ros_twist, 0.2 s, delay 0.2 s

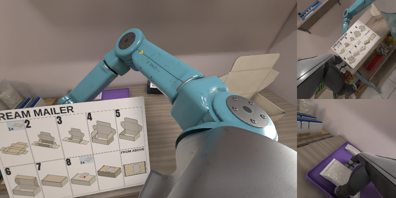R 620 -287 21, 15 7 -99, 63 -78 4, 65, tips 16 6 124, 21 86 125, 4 87 126. L 379 242 235, 6 -12 -99, -46 88 -14, 49, tips 15 -15 124, 21 -79 125, 4 -79 126. Base. Head -62 40. Camera 139 -75 497, 36 -68 -64, -88 -47 0

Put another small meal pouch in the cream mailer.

right_twist: {linear: {x: -0.001, y: -0.004, z: 0.045}, angular: {x: 0.00, y: 0.00, z: 0.00}}
right_gripper: {position: 0.051}
right_thumb: {thumb_x: 0.000, thumb_y: 0.000, thumb_z: 0.000}
right_index: {index_x: 0.000, index_y: 0.000, index_z: 0.000}
right_middle: {middle_x: 0.000, middle_y: 0.000, middle_z: 0.000}
left_twist: {linear: {x: 0.000, y: 0.000, z: 0.000}, angular: {x: 0.00, y: 0.00, z: 0.00}}
left_gripper: {position: 0.049}
left_thumb: {thumb_x: 0.000, thumb_y: 0.000, thumb_z: 0.000}
left_index: {index_x: 0.000, index_y: 0.000, index_z: 0.000}
left_middle: {middle_x: 0.000, middle_y: 0.000, middle_z: 0.000}
cmd_vel: {linear: {x: 0.000, y: 0.000}, angular: {z: 0.00}}
head: {pan: 0.00, tilt: 0.00}
